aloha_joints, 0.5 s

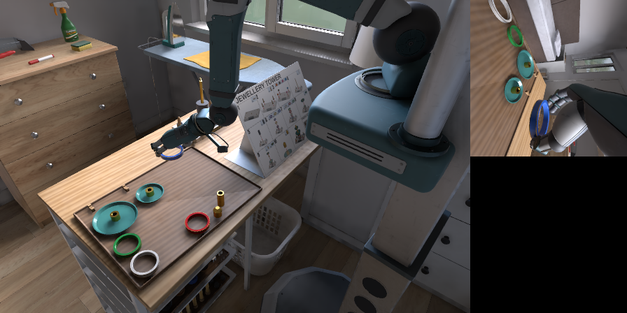R joints -31 61 116 -52 -51, 535 269 981, 62 -17 -76, 34 94 7, 63, tips 15 8 124, 25 90 125, 6 84 125. Torso joints 876. Base. Camera -139 668 1534, 56 -56 -61, -71 -71 0
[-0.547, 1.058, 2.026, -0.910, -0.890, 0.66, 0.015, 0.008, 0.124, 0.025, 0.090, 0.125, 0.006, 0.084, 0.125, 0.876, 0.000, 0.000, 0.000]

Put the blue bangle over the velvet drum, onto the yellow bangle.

[-0.354, 0.949, 1.964, -0.743, -0.893, 0.52, 0.016, 0.014, 0.124, 0.023, 0.084, 0.125, 0.006, 0.085, 0.125, 0.876, 0.000, 0.000, 0.000]
